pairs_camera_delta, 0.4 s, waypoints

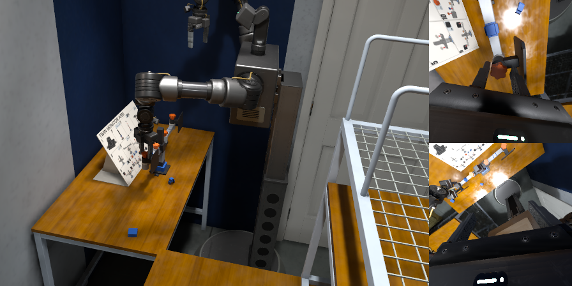R -76 -463 1840, -7 86 50, 53 -39 75, 110. L -315 49 1839, -8 86 50, 78 37 -51, 42. Base. Camera 2013, 7 -86 -50

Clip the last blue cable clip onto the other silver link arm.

R: position x=+0 y=+0 z=+0 rotation rx=+0.1 ry=-0.3 rz=-0.4 | L: position x=+1 y=-10 z=-5 rotation rx=+0.1 ry=+0.2 rz=+0.0 | base forward=+0 left=+0 turn_left=+0.0
